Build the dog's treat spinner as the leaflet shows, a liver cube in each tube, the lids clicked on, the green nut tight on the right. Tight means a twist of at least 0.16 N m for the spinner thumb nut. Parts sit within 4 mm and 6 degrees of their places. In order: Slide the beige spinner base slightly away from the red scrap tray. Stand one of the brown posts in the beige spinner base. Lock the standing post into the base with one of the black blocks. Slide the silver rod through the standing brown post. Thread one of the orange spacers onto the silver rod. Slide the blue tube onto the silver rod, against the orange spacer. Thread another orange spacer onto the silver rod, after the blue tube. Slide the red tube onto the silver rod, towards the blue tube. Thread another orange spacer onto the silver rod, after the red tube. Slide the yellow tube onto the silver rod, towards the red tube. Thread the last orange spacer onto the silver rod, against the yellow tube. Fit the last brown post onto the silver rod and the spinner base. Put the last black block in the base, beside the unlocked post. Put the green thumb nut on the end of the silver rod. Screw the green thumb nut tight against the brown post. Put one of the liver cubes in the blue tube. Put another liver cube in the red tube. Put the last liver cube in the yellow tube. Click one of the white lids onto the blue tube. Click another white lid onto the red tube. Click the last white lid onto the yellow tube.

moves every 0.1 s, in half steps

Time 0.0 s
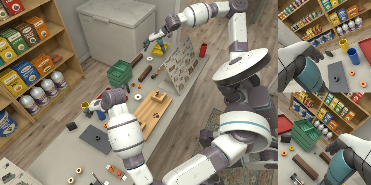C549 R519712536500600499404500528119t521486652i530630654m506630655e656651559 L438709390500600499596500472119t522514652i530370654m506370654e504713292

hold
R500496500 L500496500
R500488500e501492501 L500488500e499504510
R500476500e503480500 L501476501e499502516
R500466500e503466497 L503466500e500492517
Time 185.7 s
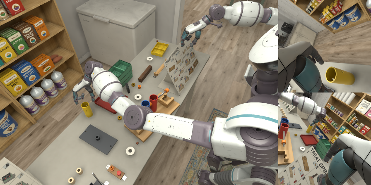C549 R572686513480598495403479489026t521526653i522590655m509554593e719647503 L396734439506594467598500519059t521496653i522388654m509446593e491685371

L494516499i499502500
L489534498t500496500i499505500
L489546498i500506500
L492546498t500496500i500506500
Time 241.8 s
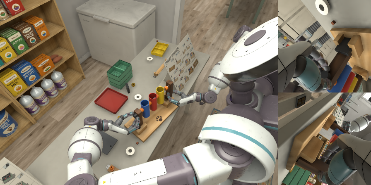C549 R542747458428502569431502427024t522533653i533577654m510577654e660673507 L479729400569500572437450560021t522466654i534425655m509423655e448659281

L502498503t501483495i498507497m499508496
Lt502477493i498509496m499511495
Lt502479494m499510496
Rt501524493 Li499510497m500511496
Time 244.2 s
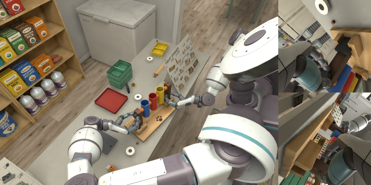C549 R538748453428502569431499428024t522533653i534577655m510577654e655678507 L480729400569500572437450560018t522463653i534426655m509424655e448659281

R492500491
R492500491498500501500
R491500489e481510503
R491500489498500501500
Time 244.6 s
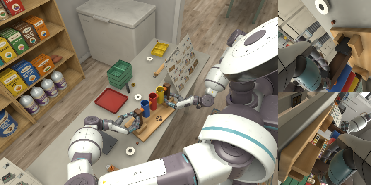C549 R537748452428502569431498428024t522533653i534577655m510578654e652680508 L480729400569500572437450560018t522463653i534426655m509424655e448659281

R492500491498500504500
R496500493
hold
R499498498t502524494i498489497
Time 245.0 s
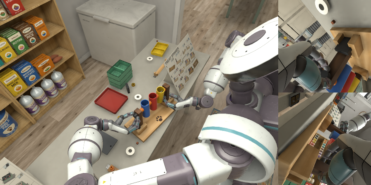C549 R536748451428502569431496428024t521532653i534576654m510578654e650681508 L480729400569500572437450560018t522463653i534426655m509424655e448659281

hold
hold
R501498497t502523494i498490497m499491496
Rt501510498i499496499m499496499
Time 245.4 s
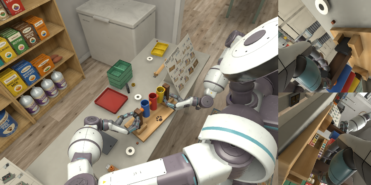C549 R536748450428502569431496428024t521532653i534576655m509578654e650681508 L480729400569500572437450560018t522463653i534426655m509424655e448659281

Rt500500499i500501500m500501500
Rt500499500
Ri500501500
R502500496t499500500i500501500m500501500
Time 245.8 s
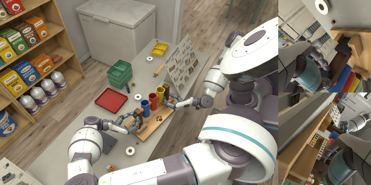C549 R535748450427502569431496428029t521529654i534577655m509579654e650681508 L480729400569500572437450560018t522463653i534426655m509424655e448659281

R509500492t500499500i500502500m500502500
R516500485t500496500i500506500m500507500
R527500476t500494499i500511500m500509500
R533500470t500496500
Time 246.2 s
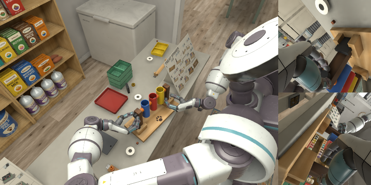C549 R540748446427502569431496428041t521525653i534585655m509586654e651682507 L480729400569500572437450560018t522463653i534426655m509424655e448659281

R535500469t500500499
R529498472t500503500e501508497
R517500482
hold
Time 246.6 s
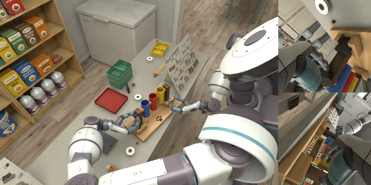C549 R544747442427502569431496428042t521526653i534589655m509588654e652684506 L480729400569500572437450560018t522463653i534426655m509424655e448659281

R500502500t500501500
hold
hold
Rt500496501i499506501m499496498
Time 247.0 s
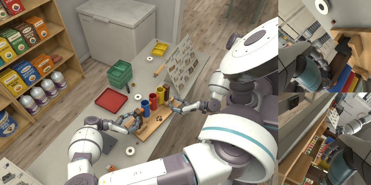C549 R544748442428502569431496428041t521527653i534589655m509588654e652684506 L480729400569500572437450560018t522463653i534426655m509424655e448659281

Rt500484502i496519502m498480484
Rt501473502i492530501m498468461
Rt501469499i493529499m500473449
Rt500474497i493522496m501487457
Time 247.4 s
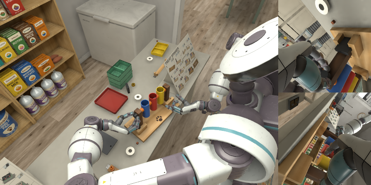C549 R544748442428502569431496428071t522497655i527622656m508555608e652684506 L480729400569500572437450560018t522463653i534426655m509424655e448659281

Ri494511496m501496481
Rm500499492
Rm500500496
hold
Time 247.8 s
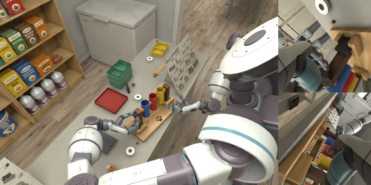C549 R544748442428502569431496428083t521487652i522626654m508554594e652684506 L480729400569500572437450560018t522463653i534426655m509424655e448659281

hold
hold
hold
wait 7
R499472498513492509500t500506502i500499501
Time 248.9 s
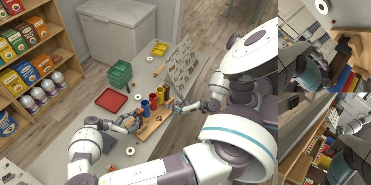C549 R544747442427501569431496427083t521487652i522626654m508554593e652684506 L480729400569500572437450560018t522463653i534426655m509424655e448659281

R495442496525484517500t500510502i500495501
R492418498537480524500t500513501i500492500 Lt501480494m499511495
R488408500543478527500t500512500i500490500e527452504
R485402502549478528500t500509500i500490500e527448504
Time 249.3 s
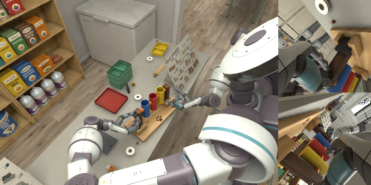C549 R542729441421472554442506419063t521501653i522615654m508554593e657677507 L480729400569500572437450560018t522463653i534426655m509424655e448659281

R481404507550480530500t500509500i500490500e528448503
R474404512552484529500t500505500i500494500e529452501
R470404517552488526500t500503500i500495500e529454498 L500500500
R466408521554490522500t500499500i500499500e531452497
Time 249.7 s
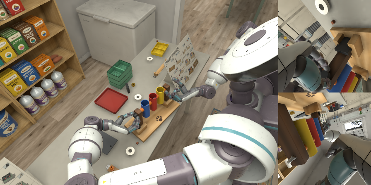C549 R537708442425441530448526419053t521508654i522607655m508554593e663666507 L480729400569500572437450560018t522464653i534426654m509425654e448659281

R465412527558494520500t500505500i500493500m500500499
R460416530558496517500t500500499i500499500m501500500 Lt501477493i498510496m500512495
R457424532558500513500t500501500i500498500m500500501 Lt501480494i498509497m500510496
R454438532559502507500t500499500i500503500m500500501
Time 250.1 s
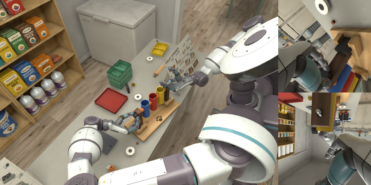C549 R529691447432427500445551434050t521509653i522604655m509554593e669658506 L480729400569500572437450560018t521464653i534426654m509424655e448659281

R451454531559504503500t500501500
R448472530558506499500
R448488530559506496500
R448504530558506494500
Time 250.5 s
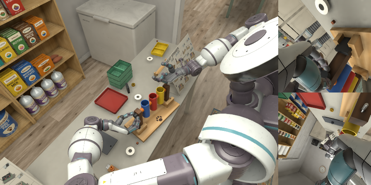C549 R519686451431433472444574463050t522510653i522606655m508554593e671654506 L480729400569500572437450560018t521464653i534426654m509424655e448659281

R446516530557506490500
R444526531556506488500
R444532531558504487500
R444538531557502485500
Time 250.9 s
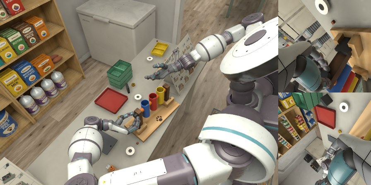C549 R507693457426455450449586498050t522510653i522606655m508554593e666654508 L480729400569500572437450560018t521464653i534426654m509424655e448659281

R445540533557502485500
R445544533556502483500
R447546532558502482500e437478521
R446546534556500481500e435476520
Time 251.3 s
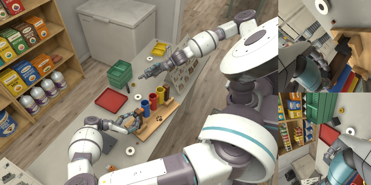C549 R496704463423486438458584534050t522510653i522606655m508554593e654651512 L480729400569500572437450560018t521464653i534426654m509424655e448659281

R450550534555498479500e431478518
R451548536557498478500e425474517 Lt502478494i498510497m499511495
R453548534557496478500 Lt501480494
R453544534556494476500 Li498509497
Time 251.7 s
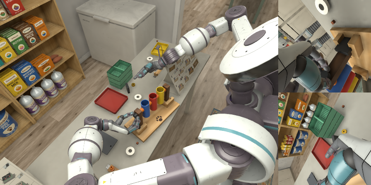C549 R486715470425522437468570564050t522510653i522606655m508554593e640646516 L480729400569500572437450560018t521464653i534427655m509425654e448659281

R456544535555494475500
R459544536554494473500e416482506
R460544535552492474500
R462542534551490472500
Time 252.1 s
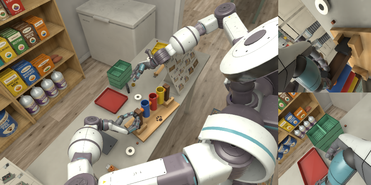C549 R478725478436557448473547584050t522510653i522606655m508554593e623641517 L480729400569500572437450560018t521464653i534426655m509425654e448659281

R464544532552488470500
R464542532552488470500e403482493
R465544531551488468500e403496488
R467550530551488468500e398496484
